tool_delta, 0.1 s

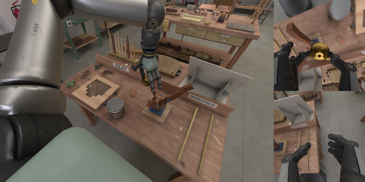R 553 395 96, 31 71 64, 81 15 -56, 48, tips 0 -33 145, 23 32 147, 0 32 147, -23 32 147. L 52 413 457, 0 100 1, -57 -1 82, 41, tips 0 31 144, 23 -78 145, 0 -28 146, -23 -77 146. Base. Head 33 48. Camera 1519, 0 74 67, 100 0 0

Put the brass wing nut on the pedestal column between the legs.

R500500499500500500501t500499501i500500500m500500500r500500500 L454479507500499490485t500467487i500500500m500546476r500500500 B500500500
